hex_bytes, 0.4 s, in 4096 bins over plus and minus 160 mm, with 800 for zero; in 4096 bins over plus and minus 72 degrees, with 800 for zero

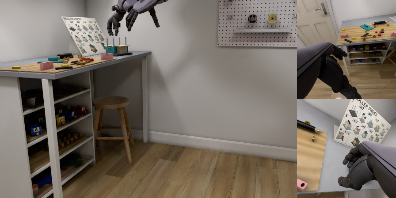R -220 41 1866, -1 100 1, -69 -2 72, 34, tips 15 23 124, 23 71 125, 5 71 126, -11 40 66, -27 38 60. L -21 -5 1262, 4 91 42, 100 -3 -3, 96, tips 15 12 123, 26 -105 124, 5 -106 125, -16 -106 122, -40 -102 103. Base. Camera 998, 0 24 97, 100 1 0

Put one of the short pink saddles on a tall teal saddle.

800800800800800800A6E8008008008008008008008008008008008008008008008008008008008008000008008008008008008008008008008008008008008008009679BF7CA
